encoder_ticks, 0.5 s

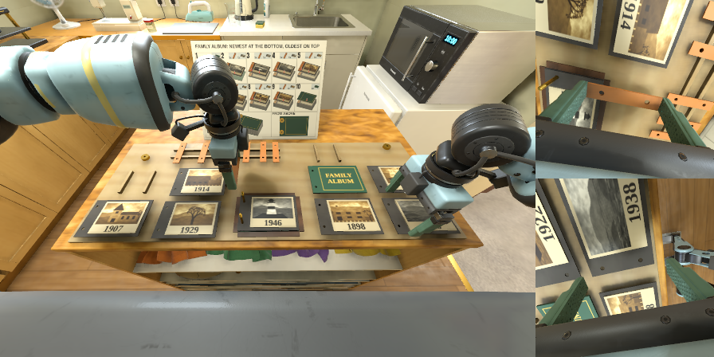R joints 108 70 -81 128 -90 94 -34, 388 -318 63, -2 -1 -100, -100 -2 2, 106. L joints 129 26 -102 101 -79 81 -16, 486 87 92, 1 0 -100, 100 1 1, 95. Torso joints 416. Base. Head 0 52. Camera 184 0 436, 62 0 -79, 0 -100 0
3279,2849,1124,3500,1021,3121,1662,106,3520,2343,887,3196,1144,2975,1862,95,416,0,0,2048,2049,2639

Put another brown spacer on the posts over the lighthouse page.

3279,2848,1124,3500,1020,3121,1662,106,3536,2334,906,3370,1144,2968,2037,90,416,0,0,2048,2047,2638
